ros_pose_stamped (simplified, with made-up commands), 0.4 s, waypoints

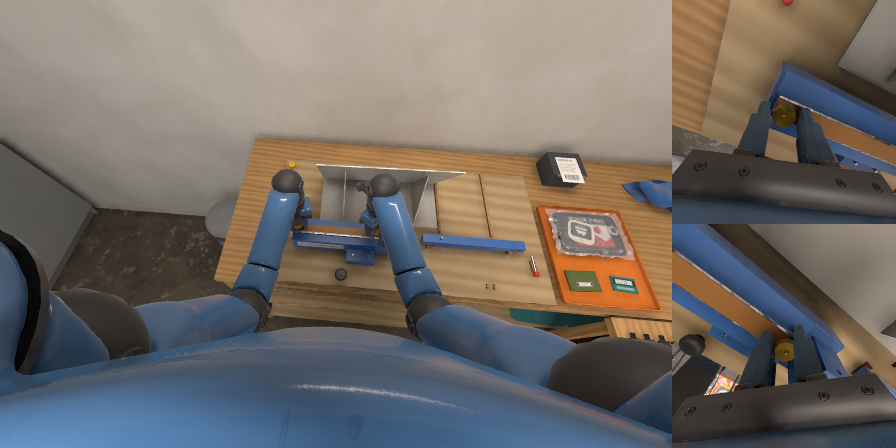R 506 -77 906, 0 0 -100, 76 -65 0, 24. L 498 161 907, 0 0 -100, 25 -97 0, 32. Base. Camera 94 6 1711, 46 4 -89, 9 -100 0
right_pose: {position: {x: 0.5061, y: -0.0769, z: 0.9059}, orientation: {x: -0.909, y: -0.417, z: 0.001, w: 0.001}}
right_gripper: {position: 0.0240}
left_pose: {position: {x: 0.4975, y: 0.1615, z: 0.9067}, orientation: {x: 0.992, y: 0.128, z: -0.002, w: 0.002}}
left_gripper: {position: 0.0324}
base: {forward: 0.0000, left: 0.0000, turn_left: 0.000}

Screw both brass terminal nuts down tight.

right_pose: {position: {x: 0.4993, y: -0.0744, z: 0.9063}, orientation: {x: -0.744, y: -0.668, z: 0.001, w: 0.001}}
right_gripper: {position: 0.0390}
left_pose: {position: {x: 0.4976, y: 0.1613, z: 0.9066}, orientation: {x: 0.992, y: 0.128, z: -0.002, w: 0.002}}
base: {forward: -0.0001, left: 0.0001, turn_left: 0.000}
